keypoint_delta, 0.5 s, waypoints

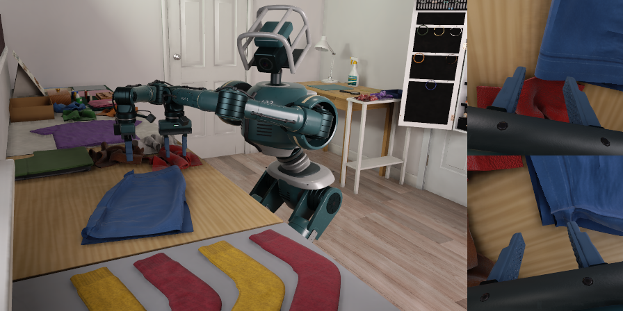R -363 453 1426, 0 100 0, 28 0 -96, 54. L -202 453 1455, 1 100 -2, -96 0 -29, 48. Base. Camera 1337, 0 30 95, 100 -1 0

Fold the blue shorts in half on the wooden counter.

R509555493506503490506496490 L499553503488496500488502500
